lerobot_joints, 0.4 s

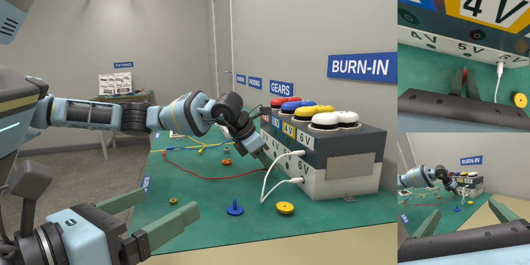R joints 58 73 -38 142 2 -24 -123, 489 -183 154, 78 62 -7, 62 -76 19, 110. L joints 107 11 -62 56 -138 74 38, 770 120 37, 54 -1 -84, -2 -100 0, 10. Torso joints 316. Base. Camera 521 -465 333, 9 95 -29, 99 -12 -8
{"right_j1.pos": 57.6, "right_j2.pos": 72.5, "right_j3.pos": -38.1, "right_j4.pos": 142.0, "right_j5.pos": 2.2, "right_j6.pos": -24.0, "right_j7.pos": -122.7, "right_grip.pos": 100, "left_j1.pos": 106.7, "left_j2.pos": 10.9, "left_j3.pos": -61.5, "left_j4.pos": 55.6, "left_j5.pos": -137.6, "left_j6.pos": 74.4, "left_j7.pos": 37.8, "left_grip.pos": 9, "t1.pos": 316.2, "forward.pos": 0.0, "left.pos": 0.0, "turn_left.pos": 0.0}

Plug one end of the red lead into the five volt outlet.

{"right_j1.pos": 57.6, "right_j2.pos": 72.5, "right_j3.pos": -38.1, "right_j4.pos": 142.0, "right_j5.pos": 2.2, "right_j6.pos": -24.0, "right_j7.pos": -122.7, "right_grip.pos": 100, "left_j1.pos": 107.2, "left_j2.pos": 10.1, "left_j3.pos": -61.4, "left_j4.pos": 53.4, "left_j5.pos": -137.5, "left_j6.pos": 73.3, "left_j7.pos": 36.8, "left_grip.pos": 0, "t1.pos": 316.2, "forward.pos": -0.1, "left.pos": 0.0, "turn_left.pos": 0.0}
